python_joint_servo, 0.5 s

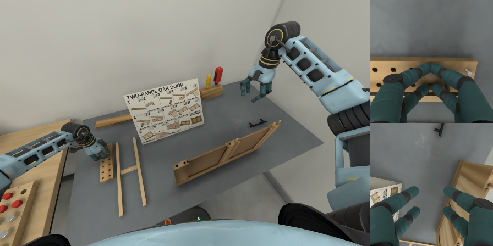R joints 82 52 -63 80 -99 109 -6, 534 -345 320, 0 0 -100, -86 -51 0, 36, tips 18 -26 132, 19 26 131, -19 26 131, -19 -26 131. L joints 51 65 -75 85 -105 68 37, 458 398 37, 0 0 -100, 96 27 0, 0, tips 18 5 131, 19 -7 130, -19 -10 131, -19 9 131. Torso joints 772. Base. Camera 129 -8 666, 62 -7 -78, -10 -99 0
right.servo_j([1.424, 0.915, -1.094, 1.389, -1.734, 1.906, -0.111])
right.gripper.move(0.036)
right.move_thumb(0.018, -0.026, 0.132)
right.move_index(0.019, 0.026, 0.131)
right.move_middle(-0.019, 0.026, 0.131)
right.move_ring(-0.019, -0.026, 0.131)
left.servo_j([0.898, 1.136, -1.316, 1.488, -1.826, 1.186, 0.642])
left.gripper.move(0.000)
left.move_thumb(0.018, 0.005, 0.131)
left.move_index(0.019, -0.007, 0.130)
left.move_middle(-0.019, -0.010, 0.131)
left.move_ring(-0.019, 0.009, 0.131)
torso.move(0.772)
base.move(0.000, 0.000, 0.000)

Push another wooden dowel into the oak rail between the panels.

right.servo_j([1.424, 0.916, -1.093, 1.391, -1.734, 1.907, -0.110])
left.servo_j([0.928, 1.178, -1.296, 1.552, -1.811, 1.241, 0.656])
left.move_thumb(0.018, -0.001, 0.128)
left.move_index(0.019, 0.001, 0.126)
left.move_middle(-0.019, 0.001, 0.127)
left.move_ring(-0.019, -0.003, 0.127)
